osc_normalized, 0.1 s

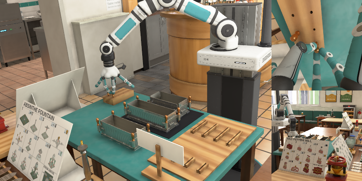R 472 -482 920, 0 0 -100, 92 38 0, 10, tips 0 -13 148, 113 -37 129, 8 10 148, -8 10 148, -113 -37 129. Base. Camera 1520 599 1497, -70 -61 -37, -62 78 -9

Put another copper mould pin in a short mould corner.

[0.000, -0.002, 0.001, 0.000, 0.000, 0.000, 1.00, 0.000, 0.061, -0.046, -0.019, 0.006, 0.015, -0.030, -0.044, -0.036, 0.035, -0.045, -0.036, 0.019, 0.007, 0.015, 0.000, 0.000, 0.000]
